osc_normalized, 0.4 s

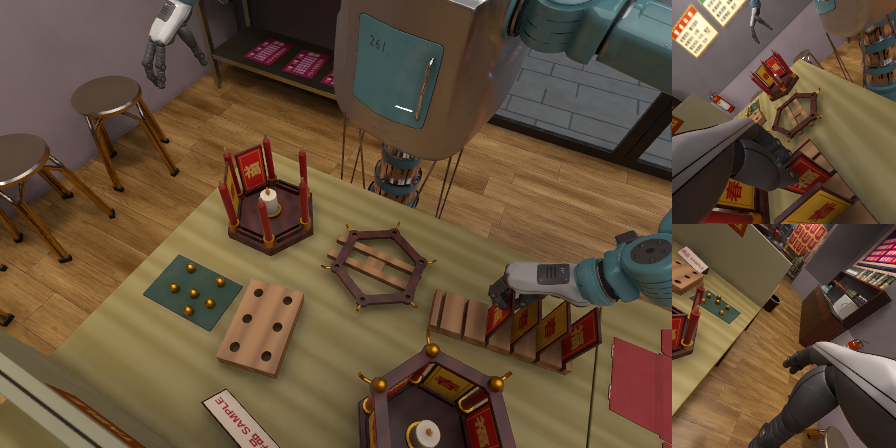R 400 -380 1035, 0 0 -100, 100 0 0, 96, tips 15 -12 123, 24 105 124, 6 106 125. L 353 433 927, 0 0 -100, -37 93 0, 2, tips 15 -38 126, 24 -54 127, 7 -55 126. Base. Camera 762 377 1500, -47 -38 -80, -66 75 3

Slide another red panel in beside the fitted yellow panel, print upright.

[0.000, 0.000, 0.000, 0.000, 0.000, 0.000, -1.00, 0.000, 0.000, 0.000, 0.000, 0.000, 0.000, 0.000, 0.000, 0.000, 0.000, 0.001, 0.089, 0.000, 0.000, 0.000, 1.00, 0.000, 0.000, 0.000, -0.003, 0.000, -0.008, 0.000, -0.022, 0.002, 0.000, 0.000, 0.000]
